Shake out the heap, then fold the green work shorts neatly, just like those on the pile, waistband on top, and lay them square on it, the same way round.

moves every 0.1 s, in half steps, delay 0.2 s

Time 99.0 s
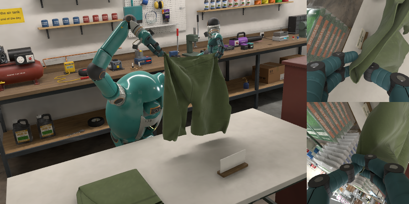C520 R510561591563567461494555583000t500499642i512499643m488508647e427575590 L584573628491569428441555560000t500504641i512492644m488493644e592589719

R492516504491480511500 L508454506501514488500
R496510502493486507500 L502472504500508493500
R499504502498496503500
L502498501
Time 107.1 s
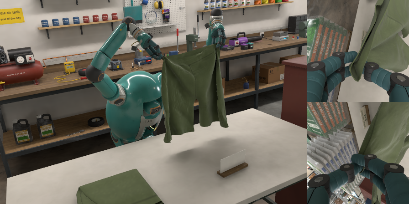C520 R508564592563569464479559578000t500499642i512499643m488508647e425576589 L586563629489569429452559565000t500504641i512492644m488493644e588583715

hold
hold
hold
L500500500
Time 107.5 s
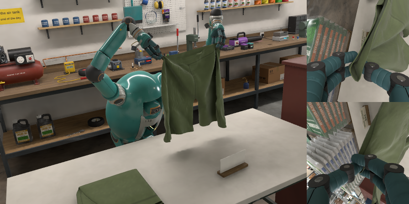C520 R508564592563569464479559578000t500499642i512499643m488508647e425576589 L586564629489569429452559565000t500504641i512492644m488493644e588583715

hold
hold
hold
hold
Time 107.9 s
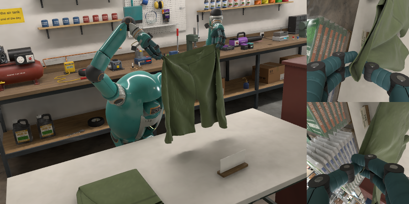C520 R508564592563569464479559578000t500499642i512499643m488508647e425576589 L586564629489569429452559565000t500504641i512492644m488493644e588583715

hold
hold
hold
hold
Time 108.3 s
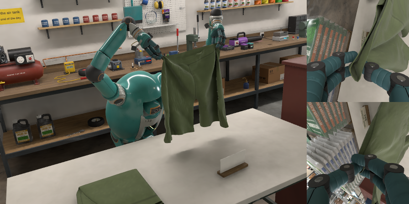C520 R508564592563569464479559578000t500499642i512499643m488508647e425576589 L586564629489569429452559565000t500504641i512492644m488493644e588583715

hold
hold
hold
hold
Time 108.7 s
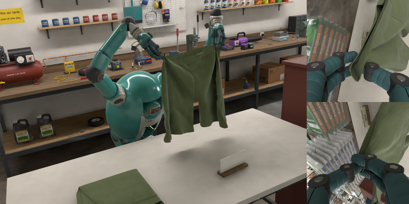C520 R508564592563569464479559578000t500499642i512499643m488508647e425576589 L586564629489569429452559565000t500504641i512492644m488493644e588583715

hold
hold
hold
hold
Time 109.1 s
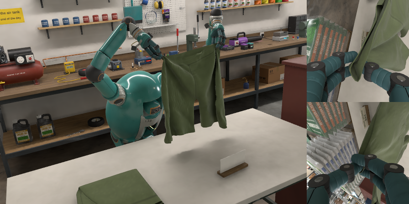C520 R508564592563569464479559578000t500499642i512499643m488508647e425576589 L586564629489569429452559565000t500504641i512492644m488493644e588583715

hold
hold
hold
hold
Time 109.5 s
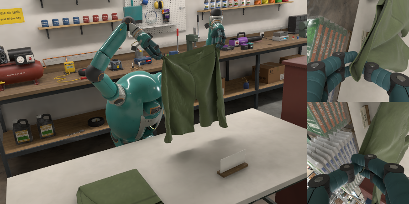C520 R508564592563569464479559578000t500499642i512499643m488508647e425576589 L586564629489569429452559565000t500504641i512492644m488493644e588583715

hold
hold
hold
hold
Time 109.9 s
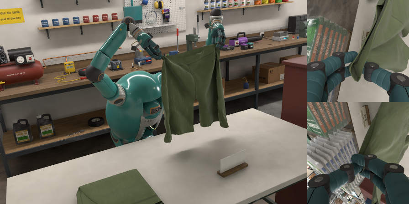C520 R508564592563569464479559578000t500499642i512499643m488508647e425576589 L586564629489569429452559565000t500504641i512492644m488493644e588583715

hold
hold
hold
hold
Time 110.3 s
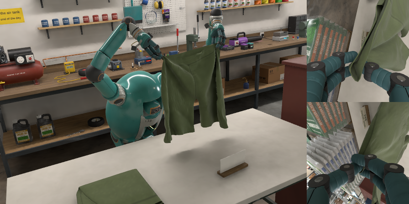C520 R508564592563569464479559578000t500499642i512499643m488508647e425576589 L586564629489569429452559565000t500504641i512492644m488493644e588583715

hold
hold
hold
hold
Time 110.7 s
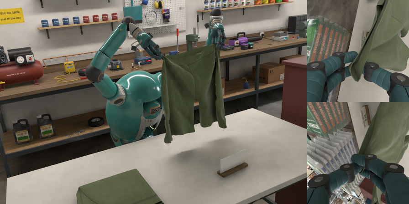C520 R508564592563569464479559578000t500499642i512499643m488508647e425576589 L586564629489569429452559565000t500504641i512492644m488493644e588583715

hold
hold
hold
hold
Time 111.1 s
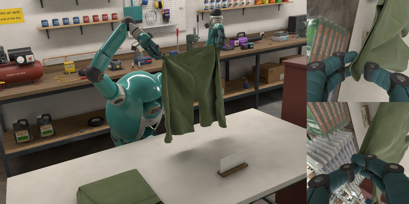C520 R508564592563569464479559578000t500499642i512499643m488508647e425576589 L586564629489569429452559565000t500504641i512492644m488493644e588583715

hold
hold
hold
hold
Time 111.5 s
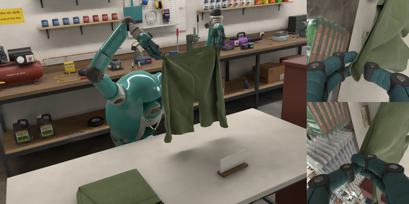C520 R508564592563569464479559578000t500499642i512499643m488508647e425576589 L586564629489569429452559565000t500504641i512492644m488493644e588583715

hold
hold
hold
hold
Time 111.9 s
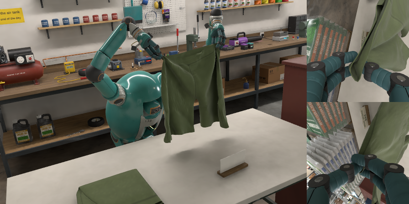C520 R508564592563569464479559578000t500499642i512499643m488508647e425576589 L586564629489569429452559565000t500504641i512492644m488493644e588583715

hold
hold
R498500499 L498498499 B500501500
L496498499 B500502499
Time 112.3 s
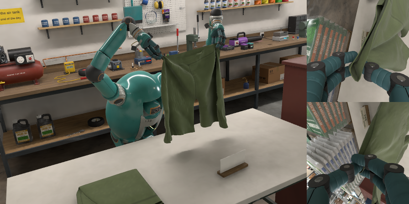C520 R508564592563569464479559578000t500499642i512499643m488508647e425576589 L586564629489569429452559565000t500504641i512492644m488493644e588583715

R497498498 L496500499 B501503499
R495498497500498500500 L496500499 B501504499
R496500495 L497500498 B501504498
R495500497 L494500498 B501505498
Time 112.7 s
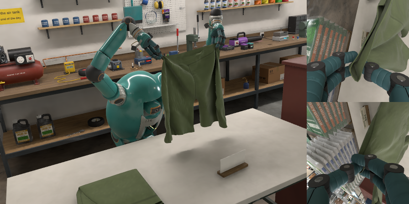C520 R508564592563569465478559578000t500499642i512499643m488508647e426577589 L586564629489569429452559565000t500504641i512492644m488493644e589583715

R492498494 L491498499500498500500 B501506498
R492500494500498500500 L491498499 B501507497
R492500494 L491500499 B501507497
R491500492 L491500496 B501508497
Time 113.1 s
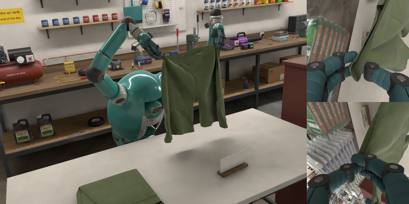C520 R508564592563569465478559578000t500499642i512499643m488508647e426578591 L586563629489569429452559565000t500504641i512492644m488493644e591583715

R491498492 L489500495500498500500 B501509497
R490498493500498500500 L488500497 B502510496
R488500492 L487498498 B502510496
R488500489500498500500 L486498496500498500500 B502511496
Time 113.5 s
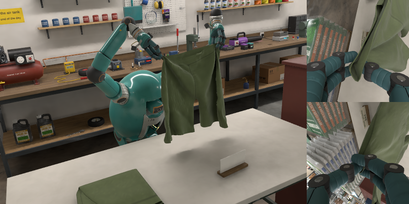C520 R508564592563569465479559578000t500499642i512499643m488508647e426579593 L586564629489569429452559565000t500504641i512492644m488493644e594583716

R486500488 L483498493 B502512496
R487498491500498500500 L484500494 B502512495
R488500489500498500500 L486500496500498500500 B502512495
R485500487500498500500 L483498493 B502513495
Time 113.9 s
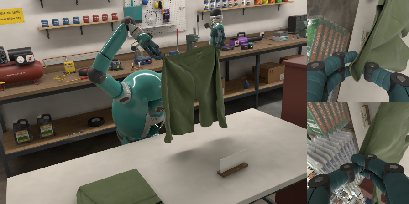C520 R508564592563569465479559578000t500499642i512499643m488508647e427580596 L586564629489570429453559565000t500504641i512492644m488493644e598582716

R485500487500498500500 L480498494500498500500 B502514495
R485498487500498500500 L482500495 B502514494
R486498488 L483500496500498500500 B503515494
R483500486500498500500 L481500492500498500500 B503515494
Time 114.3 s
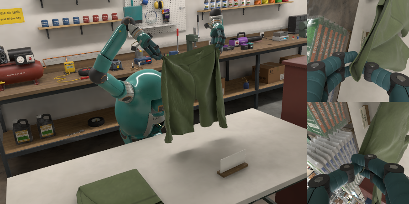C520 R508564592563569465479559578000t500499642i512499643m488508647e427582599 L586564629489570429453559565000t500504641i512492644m488493644e602581716

R483500486500496500500 L481500492500498500500 B503515494
R483500486 L478500493500498500500 B502516494
R483498486500498500500 L478498493500498500500 B502516494
R483498486499496502500e482504505 L482498495499496502500 B503516494
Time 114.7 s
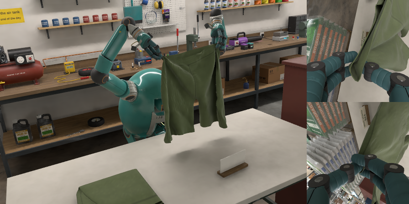C520 R508564592563569465479559578000t500499642i512499643m488508647e429584604 L586564629489570429453559566000t500504641i512492644m488493644e607580716

R481500485e482504505 L480498494 B503516494
R482500483500498500500 L478500490500498500500 B503517494
R481500485500498500500 L477500492 B503517493
R483498486 L479498496500498500500 B503517493
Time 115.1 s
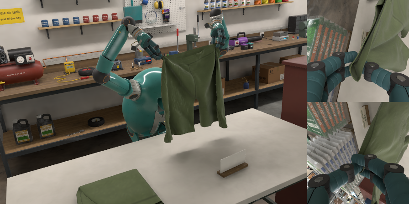C520 R508564592563570465478559578000t500499642i512499643m488508647e430585609 L586564629489570429452559565000t500504641i512492644m488493644e612579716

R483500486500498500500 L480500494500496500500 B503517494
R481500485500496500500 L478500493 B503517494
R481500485 L478500493500498500500 B503517493
R481500485500498500500 L478498493 B503517493
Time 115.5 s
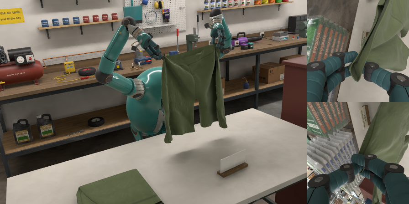C520 R508564592563570465478559578000t500499642i512499643m488508647e432586614 L586564629489570429452559565000t500504641i512492644m488493644e617578715

R481498485500496500500 L478498493500498500500 B502517494
R481498485 L478498493500496500500 B502516494
R481500485498498499500 L478500493 B503516494
R481500485 L479500491500498500500 B503516493
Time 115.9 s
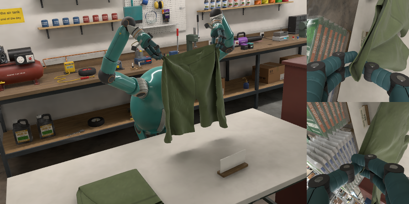C520 R508564592563570465478559578000t500499642i512499643m488508647e435588619 L586564630489570429452559565000t500504641i512492644m488493644e621577714

R484500484500498500500 L481500492500498500500 B503516494
R485500487 L480498494499498502500 B503516494
R485500487500498500500 L480498494497498501500 B503516494
R483500486500496500500 L480500494498498499500 B502515494
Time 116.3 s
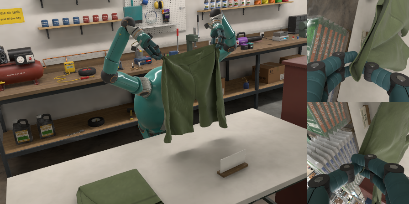C520 R508564592563569465478559578000t500499642i512499643m488508647e437589623 L586564629489570429452559565000t500504641i512492644m488493644e624576713

R483500486 L480500494500498500500 B502514494
R482498488500498500500 L480498494500498500500 B502514495
R485498487 L483498493500498500500 B502514495
R488500489500498500500 L486500496500498500500 B502513495
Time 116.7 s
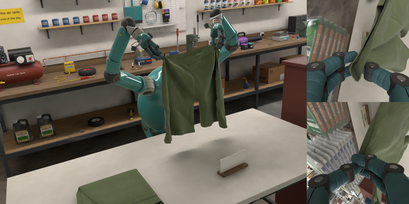C520 R508564592563569465478559578000t500499642i512499643m488508647e441589628 L586564629489569429453559565000t500504641i512492644m488493644e628574712

R488500489 L484500494500498500500 B503513495
R486500488500498500500 L483498493500498500500 B503512495
R488500489 L486500496 B502511496
R487500491499498502500 L486500496500498500500 B501511496
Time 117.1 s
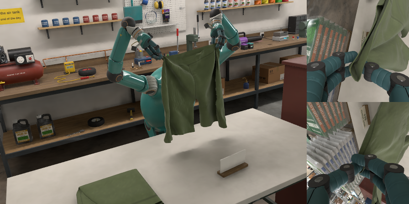C520 R508564592563569465479559578000t500499642i512499643m488508647e444590631 L586563629489569429452559565000t500504641i512492644m488493644e630573711

R488498492 L485498497 B501511496
R490498493500498500500 L489498498e492492502 B502510496
R491500492 L491500496500498500500 B502508497
R492500490 L492500494 B501508497
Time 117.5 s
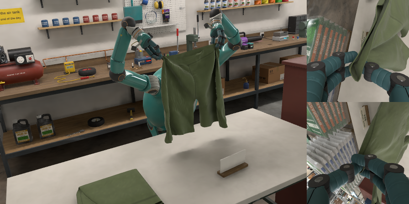C520 R508564592563570465478559578000t500499642i512499643m488508647e447590634 L586564630489569429453559565000t500504641i512492644m488493644e632572711

R490500493 L488500497 B501507497
R492498497498498499500 L490498501 B501507497
R493500496 L492498497499498502500 B501506498
R494500494 L495500497 B501505498
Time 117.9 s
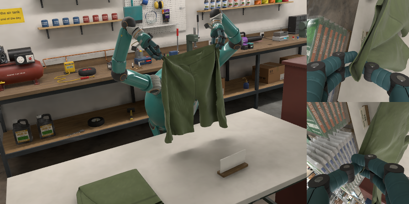C520 R508564592563569465478559578000t500499642i512499643m488508647e449590636 L586564630489570429453559565000t500504641i512492644m488493644e633571711

R493500496 L494500498 B501504498
R495498497 B501504499
L496498499 B500503499
R500500500
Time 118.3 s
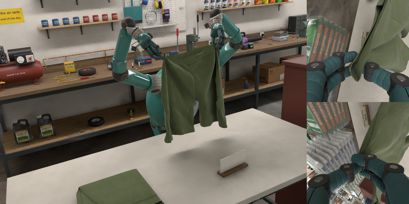C520 R508564592563569464479559578000t500499642i512499643m488508647e451590637 L586564630489569429452559565000t500504641i512492644m488493644e634571711

R497500501
hold
hold
hold
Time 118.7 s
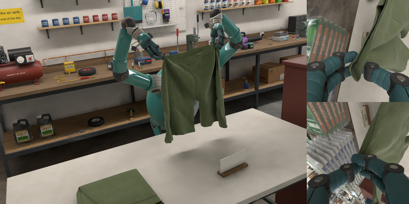C520 R508564592563569464479559578000t500499642i512499643m488508647e451590638 L586564630489569429452559565000t500504641i512492644m488493644e634571711

hold
hold
hold
L500500500
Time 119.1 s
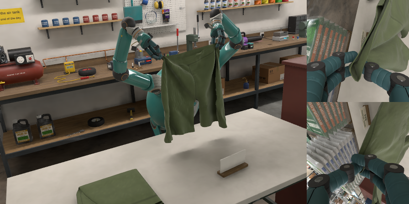C520 R508564592563569464479559578000t500499642i512499643m488508647e451590638 L586564630489569429452559565000t500504641i512492644m488493644e634571711

hold
hold
hold
hold
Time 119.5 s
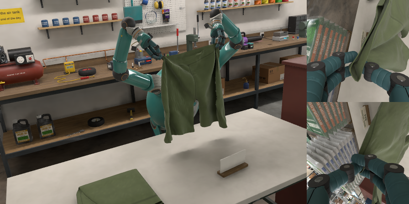C520 R508564592563569464479559578000t500499642i512499643m488508647e451590638 L586564630489569429452559565000t500504641i512492644m488493644e634571711

hold
hold
hold
hold
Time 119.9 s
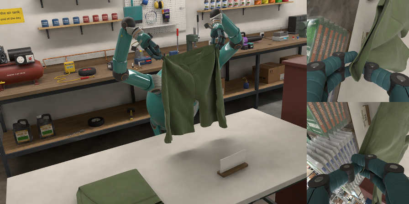C520 R508564592563569464479559578000t500499642i512499643m488508647e451590638 L586564629489569429452559565000t500504641i512492644m488493644e634571711

hold
hold
hold
hold
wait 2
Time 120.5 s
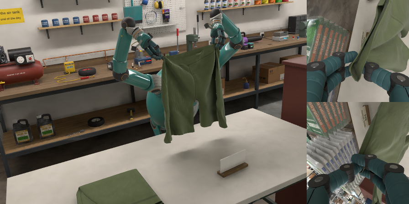C520 R508564592563569464479559578000t500499642i512499643m488508647e451590638 L586564630489569429452559565000t500504641i512492644m488493644e634571711

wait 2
R501500498 L501500498
R502500494 L503500495498500499500
R506502487497502501500 L506502487
R509504479494504501500 L509506479497498498500
R513506470492504502500 L513508470495498497500
R518510459489506502500 L518510459492498494500
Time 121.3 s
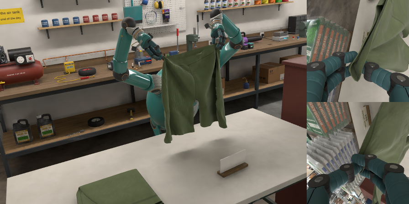C520 R509564590562569463479560577000t500499642i512499643m488508647e451591637 L587564627489569428452560564000t500504641i512492644m488493644e634572710

R522512450487508501500 L522510450490496493500
R526512440484510502500 L526514440488496492500
R531514432482512502500 L530516431489496491500
R534518424480512501500 L534518424488496489500
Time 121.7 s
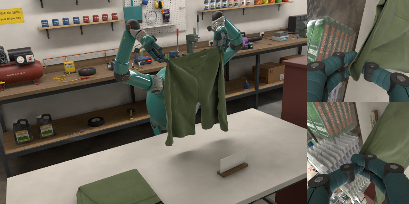C520 R513567580559566454482566573000t500499642i512499643m488508647e453592635 L591566618494564424454566559000t500504641i512492644m488493644e633575706

R536518418479512503500 L536518418485494490500
R536518418479512503500e519504486 L537520416485494490500
R537518419479512503500m500475486e521504487 L536518418485496490500
R532516423479512503500e522506486 L533518421485496490500
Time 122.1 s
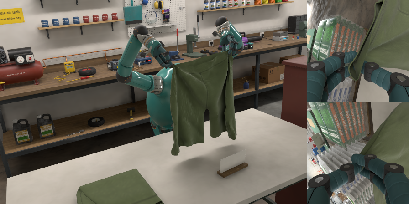C520 R521570562553560440487576564000t500499642i512499643m488508647e458593632 L599570600501557418457574551000t500504641i512492644m488493644e630579700

R532516427480512501500 L529516428485496490500
R528514437483510501500 L527512438487496491500
R524514446484510502500 L524512446490496493500
R519508457487508501500 L519508457492496494500
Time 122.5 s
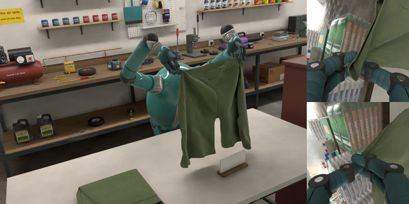C520 R528574545547551428490584553000t500499642i512499643m488508647e464594628 L606574583508548413461582542000t500504641i512492644m488493644e625584693

R514506468490506501500 L515508467493498496500
R510504478 L510504478495498497500
R504502486496502499500 L507502486497498498500
R503500492497502501500 L503500492
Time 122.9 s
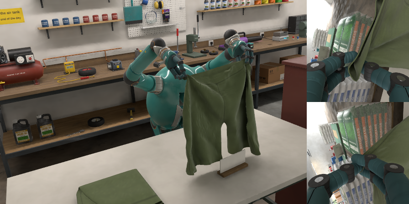C520 R532576536543545422492588546000t500499642i512499643m488508647e468595626 L610576574511544411464585537000t500504641i512492644m488493644e620586689

L499500497498500499500
hold
hold
hold
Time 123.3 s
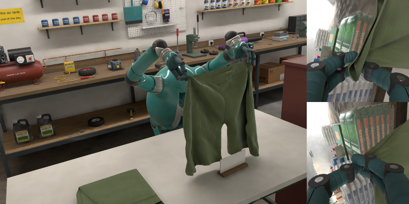C520 R533576535542544421492589545000t500499642i512499643m488508647e469595625 L610576572512542410464586536000t500504641i512492644m488493644e619587689

hold
hold
hold
hold
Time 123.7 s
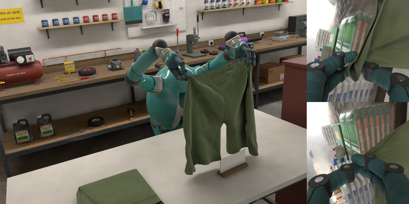C520 R533576535542544421492589545000t500499642i512499643m488508647e468595625 L610576572512542410464586536000t500504641i512492644m488493644e619587689

hold
hold
hold
hold
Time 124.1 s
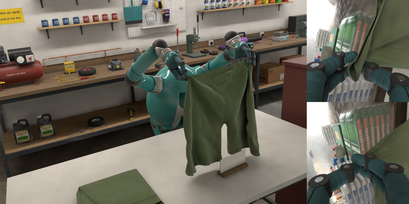C520 R533576535542544421492589545000t500499642i512499643m488508647e468595625 L611576572512542410464586536000t500504641i512492644m488493644e619587689

hold
hold
hold
hold
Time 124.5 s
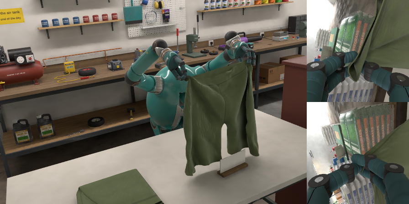C520 R533576535542544421492589545000t500499642i512499643m488508647e468595625 L611576572512542410464586536000t500504641i512492644m488493644e619587689

hold
hold
hold
R499520502 L501520503502500501500
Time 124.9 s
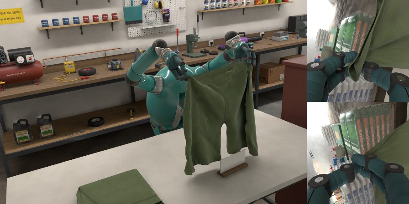C520 R533576535542544421492589545000t500499642i512499643m488508647e468595625 L611576572512542410464586536000t500504641i512492644m488493644e619587689

R498540503502500501500 L498540506504500501500
R496550507503500502500 L497552508504500501500
R494552513506500502500 L494552513504500501500
R487558527509496501500 L487558527508502503500
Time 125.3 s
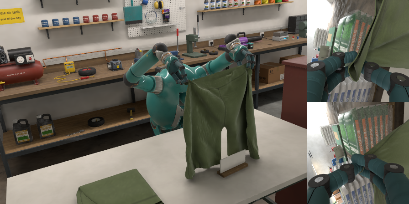C520 R532583536541546421491588546000t500499642i512499643m488508647e465598626 L610584573512544411464585537000t500504641i512492644m488493644e624589690

R479560542514494500500 L479562542511502505500
R470564555517492499500 L474564557513502506500
R467568564518492498500 L467568567514504507500
R465568566517492499500 L469568568514504507500
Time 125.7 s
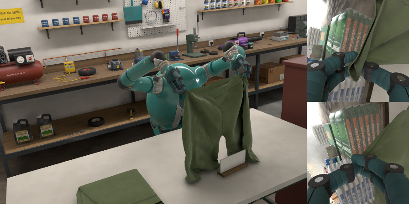C520 R528597544544553427489583554000t500499642i512499643m488508647e454602630 L606597582510551414462581544000t500504641i512492644m488493644e635592693

R467566564519490501500 L468568565514504507500
R468566563521490502500 L469566564516504508500
R468566563521490502500 L469566564517504507500
R468568563521492502500 L468566565514504507500
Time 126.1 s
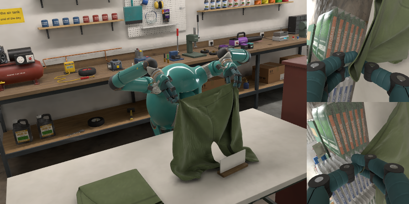C520 R521612559548562438486575564000t500499642i512499643m488508647e440604640 L599613596505560420459574553000t500504641i512492644m488493644e643595698

R468568563521492502500 L468568565514502507500
R468566565521490502500e463506548 L468568565514502507500
R467566564521490502500e466510547 L468566565514504507500e519510511
R468566563519492501500 L469566564516504508500
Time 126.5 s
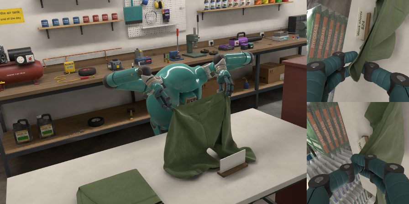C520 R514628574551571451481564574000t500499642i512499643m488508647e431604651 L592628611500568426456566561000t500504641i512492644m488493644e649599701

R469564561521492502500 L469562564516504508500
R469566561521492504500 L469566564516504508500
R469564561520494506500 L469564564515504510500
R469564564522494507500 L469564564515504510500
